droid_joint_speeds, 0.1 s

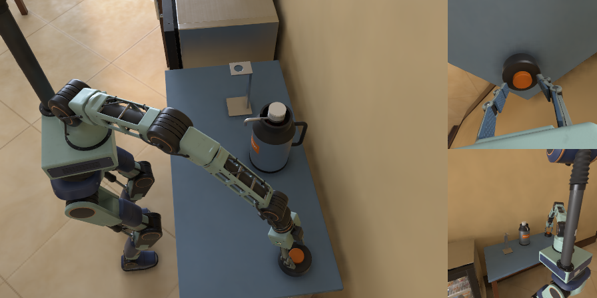R joints 43 69 6 59 -9 31 5, 602 -484 84, 29 -24 -93, 64 77 0, 74. Torso joints 381. Camera 278 -820 1334, 13 52 -84, 97 -24 0

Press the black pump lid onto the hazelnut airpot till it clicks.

[0.00, 0.06, 0.00, -0.09, 0.00, 0.03, -0.01, 0.47, 0.000]
